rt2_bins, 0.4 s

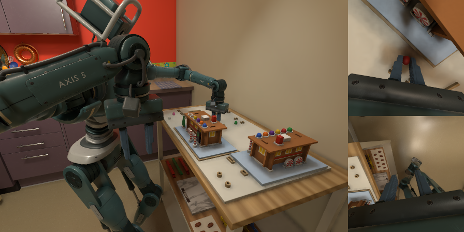R 310 -300 223, 0 0 -100, -76 -65 0, 40. L 459 302 40, 1 0 -100, -91 42 -1, 16. Base. Camera 483 -604 446, -26 89 -38, 96 28 0

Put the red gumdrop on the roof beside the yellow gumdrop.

0 128 128 128 128 128 128 162 121 119 188 129 129 135 226 128 128 128
